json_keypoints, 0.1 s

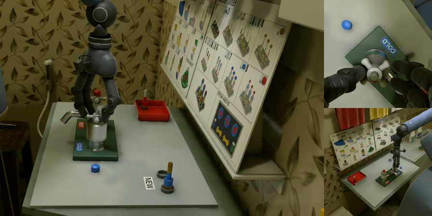R 542 -83 128, -1 -1 -100, -88 48 0, 40, tips 0 -32 177, 15 31 178, -15 31 178. Camera 816 -1072 510, -9 94 -33, 99 13 10
{"arm": {"points": [543.1, -82.2, 247.8, 568.8, -97.4, 127.7, 516.0, -68.8, 127.8], "thumb": [0.0, -31.8, 176.5], "index": [15.2, 30.9, 177.7], "middle": [-15.2, 30.6, 178.0]}}

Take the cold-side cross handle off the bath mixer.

{"arm": {"points": [542.1, -82.3, 245.3, 567.1, -96.9, 125.2, 515.8, -69.0, 125.4], "thumb": [0.0, -31.0, 176.6], "index": [15.2, 30.4, 177.8], "middle": [-15.2, 29.6, 178.0]}}
